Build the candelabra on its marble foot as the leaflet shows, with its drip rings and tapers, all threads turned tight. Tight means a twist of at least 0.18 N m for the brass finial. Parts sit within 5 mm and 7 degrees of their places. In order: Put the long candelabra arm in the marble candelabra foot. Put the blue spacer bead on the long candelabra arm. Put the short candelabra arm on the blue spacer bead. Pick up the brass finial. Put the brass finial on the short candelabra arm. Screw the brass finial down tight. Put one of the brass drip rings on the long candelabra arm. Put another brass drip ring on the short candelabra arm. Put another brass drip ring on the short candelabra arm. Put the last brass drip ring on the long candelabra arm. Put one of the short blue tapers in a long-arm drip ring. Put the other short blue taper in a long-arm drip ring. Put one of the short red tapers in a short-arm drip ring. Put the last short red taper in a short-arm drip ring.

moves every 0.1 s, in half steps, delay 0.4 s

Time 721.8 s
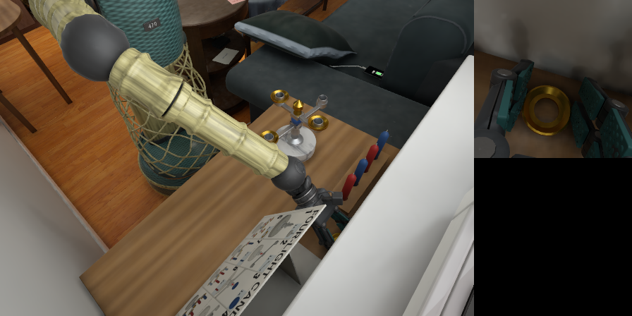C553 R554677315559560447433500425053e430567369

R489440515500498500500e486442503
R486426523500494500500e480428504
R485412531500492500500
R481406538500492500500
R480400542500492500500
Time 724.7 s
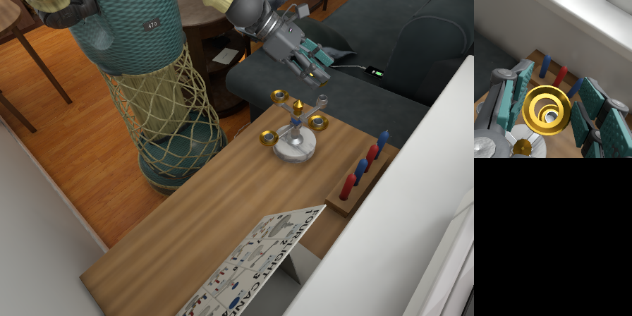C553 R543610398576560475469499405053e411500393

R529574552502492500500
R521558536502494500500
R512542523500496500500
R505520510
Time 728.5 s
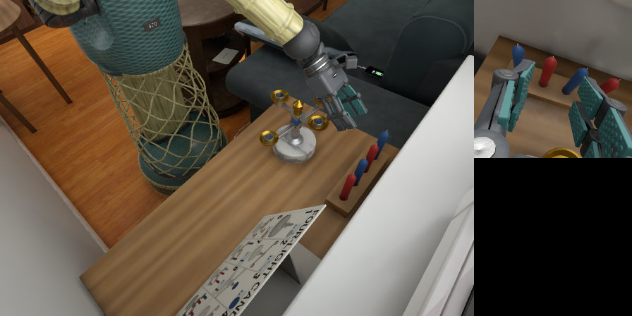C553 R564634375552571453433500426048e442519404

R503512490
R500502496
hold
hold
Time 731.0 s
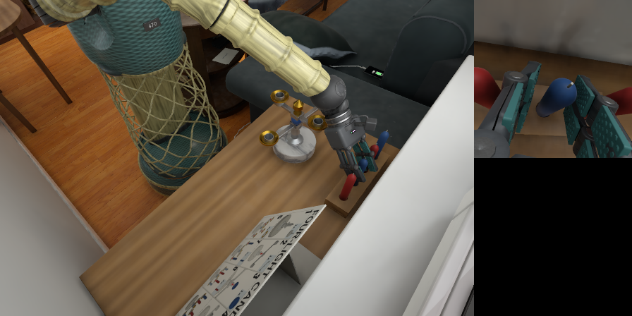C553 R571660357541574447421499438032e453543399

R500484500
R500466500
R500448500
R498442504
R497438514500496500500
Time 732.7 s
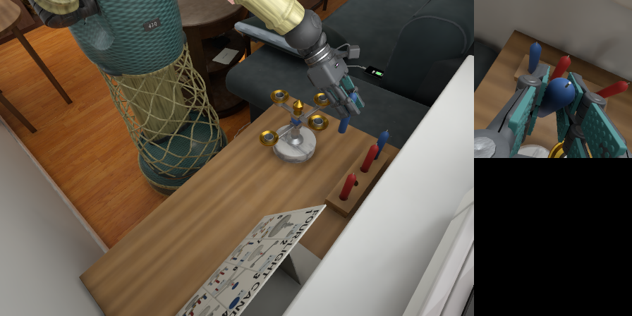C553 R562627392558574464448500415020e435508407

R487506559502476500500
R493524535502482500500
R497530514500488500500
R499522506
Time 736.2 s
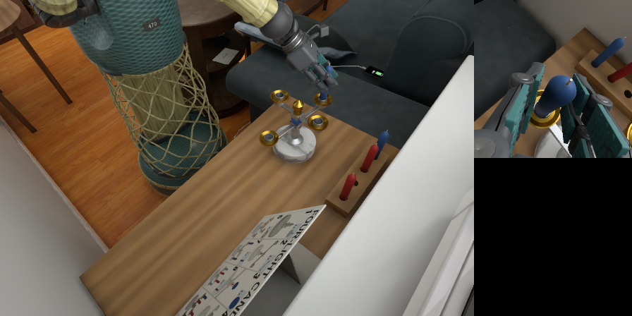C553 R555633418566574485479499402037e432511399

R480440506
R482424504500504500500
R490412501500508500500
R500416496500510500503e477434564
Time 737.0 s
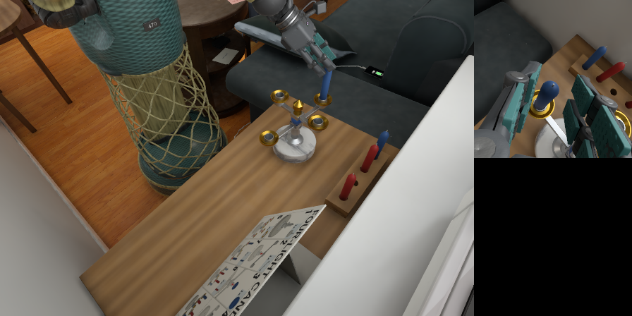C553 R551613419565574482475499403037e422493411

R555558439500514500500
R557562439498512500503e561564491
R559564437500512500500e561568489
R559566435500512498500e559574485
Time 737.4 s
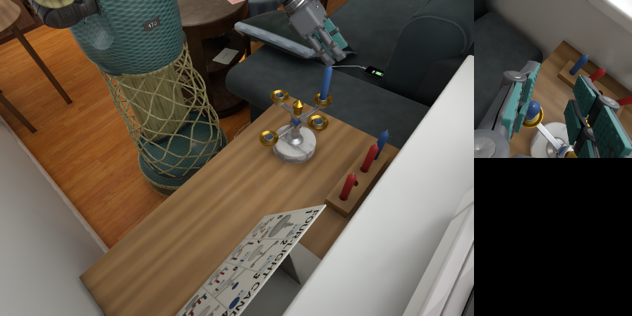C553 R558609412563574477466500406040e428496412

R557566435500514498500
R555566439500512500500
R553564443498512500500
R544558452498510498503
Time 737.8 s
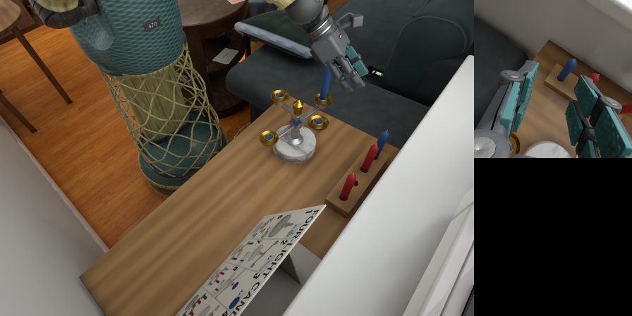C553 R571622398560575472458500409043e440511409

R531548467
R518530480500504498500
R507516491
hold
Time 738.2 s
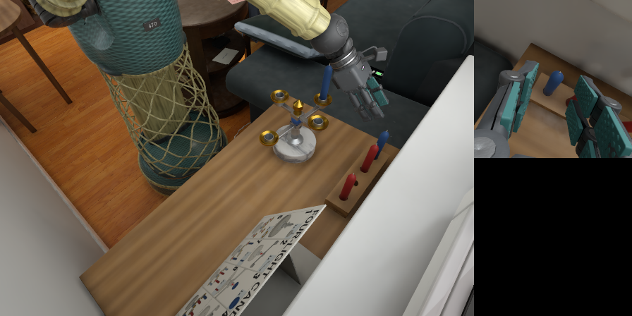C553 R581635386557575467450500413043e449525406

R500500502
hold
hold
hold
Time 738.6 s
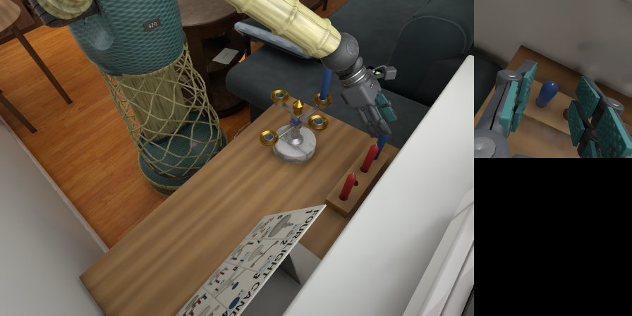C553 R586642381557575465448500415046e453534405

Re492512481
Re482530455
Re477540444
Re477544446
Re477550448
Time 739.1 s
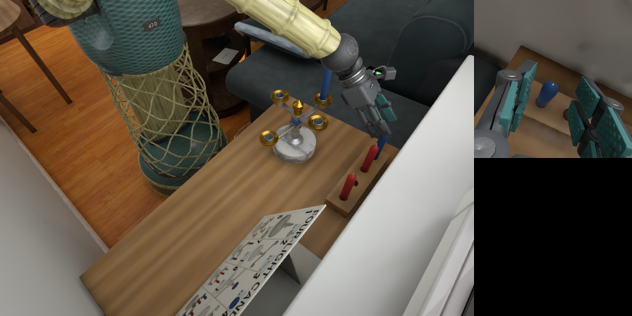C553 R586642382557574465448500415046e452535403

R502500502e478554450
Re482548459
R500500498
hold
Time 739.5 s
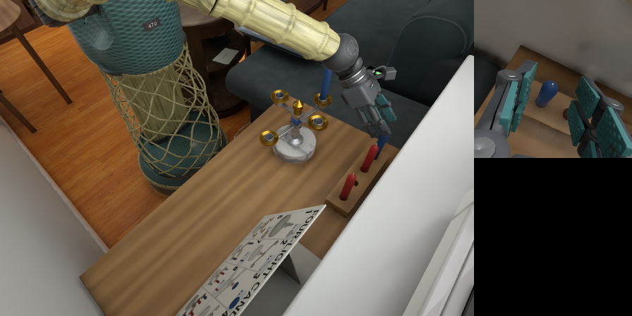C553 R586642382557575465447500415046e447544392

hold
R500500502
hold
R500502500
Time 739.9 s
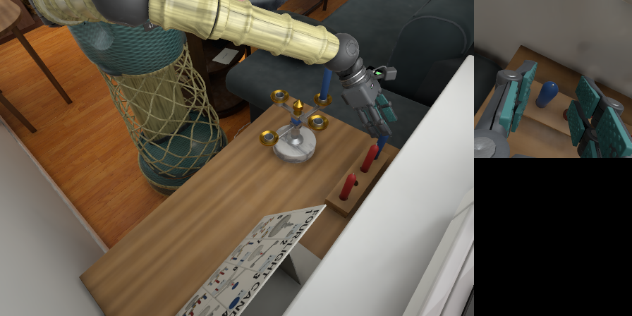C553 R586642381557574465447500415046e445550386

R504512500
R506526497498500500500
R510536495
R512540495500500500496
R510542495500500500500
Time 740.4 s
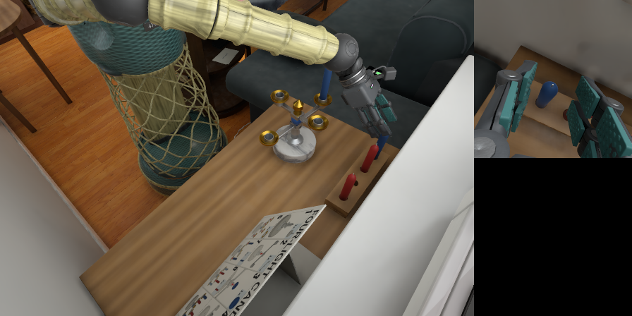C553 R586643381557574465448500415046e445551387

R509540493498500500492
R510536495
R508530495
R506522495
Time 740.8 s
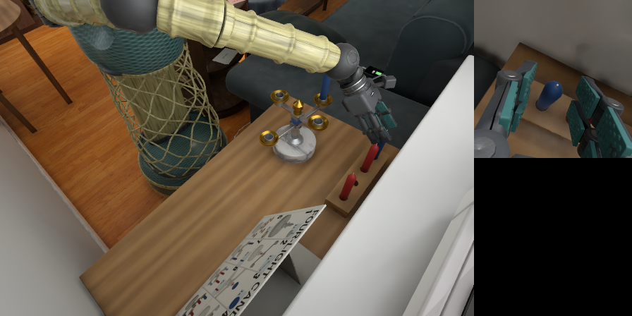C553 R588651381557574465448500415043e449557388

R504516496
R502508500
R502502500500500500497
hold
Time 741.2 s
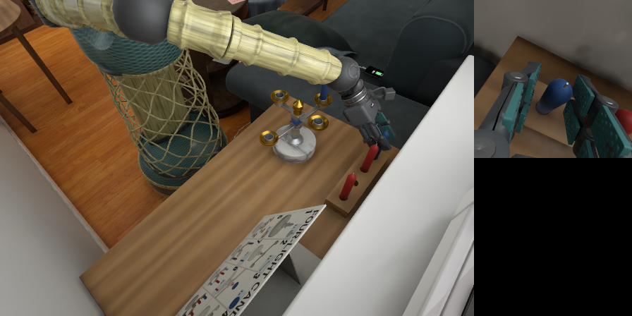C553 R590658379557574464448499415038e451563389

R500498500500500500474
hold
hold
hold
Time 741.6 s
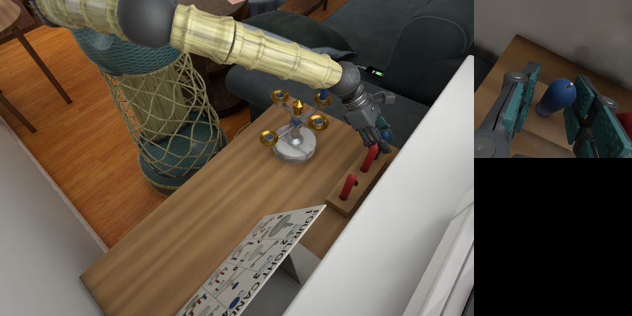C553 R591660379557574464448499415038e451564389

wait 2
R498486502
R500468502
R500450500
R498442500
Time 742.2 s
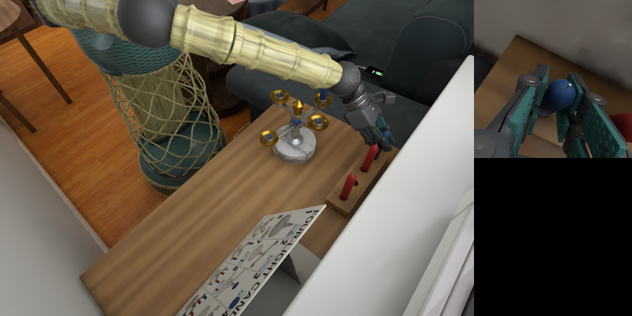C553 R591660379557574464448499415020e451564389

R494436499
R486432499
R470426503
R458420504
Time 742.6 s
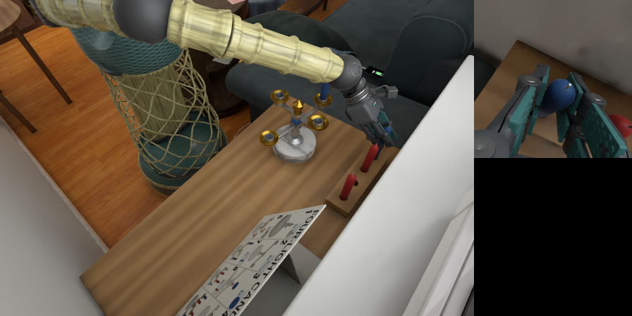C553 R591652379557574464448499415020e449558388

R448416503
R442414503
R440416503
R438420503
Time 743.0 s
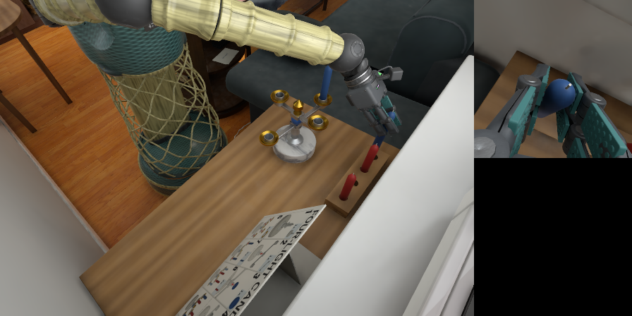C553 R586637379557574464448499415020e442546385

R430432502
R422448503
R412470504502500502500
R402488504
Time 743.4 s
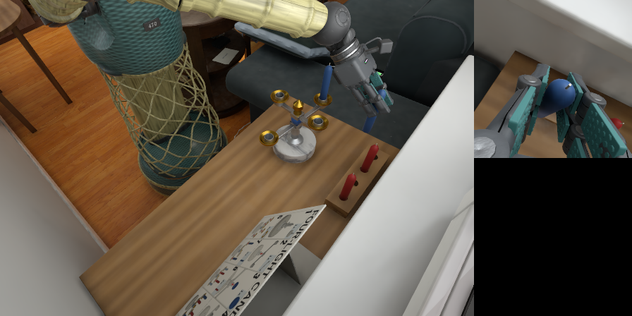C553 R574618380557574464448499415020e429531381

R396498505
R394500505
R394502505
R396504505
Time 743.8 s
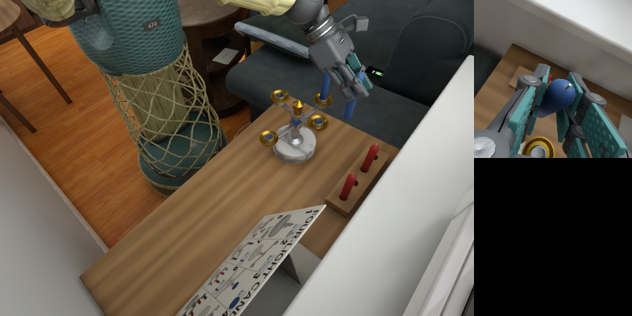C553 R556609380557574464448499415020e412521376

R402516504
R412530504502500502500
R428550502
R444560503
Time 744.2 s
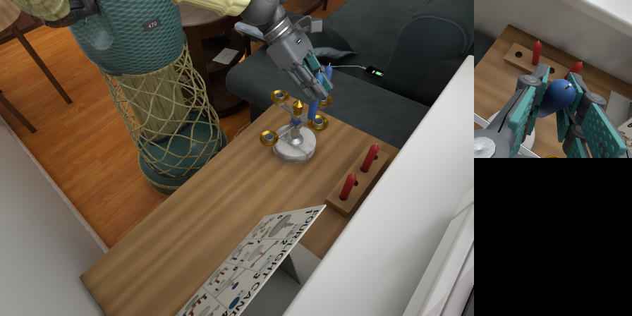C553 R533609381557574465448500415020e393515371

R464556503
R478542502
R490522501
R496508500
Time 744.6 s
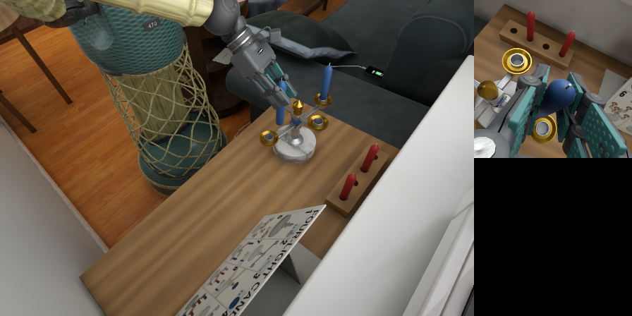C553 R515616382557574465448500415020e382518365

R500502502
hold
hold
hold
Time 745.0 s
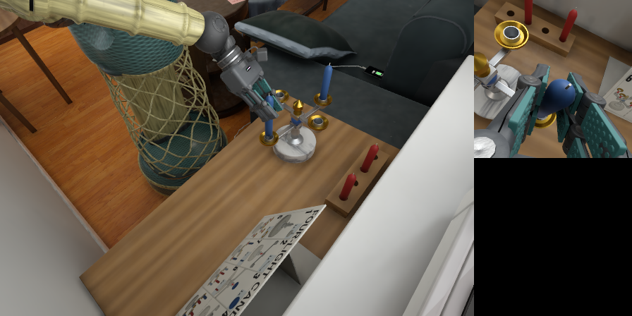C553 R511624382557575465448500415020e381521363

R500504500
R502510498
R502518498498500500500
R500524500
R500526500
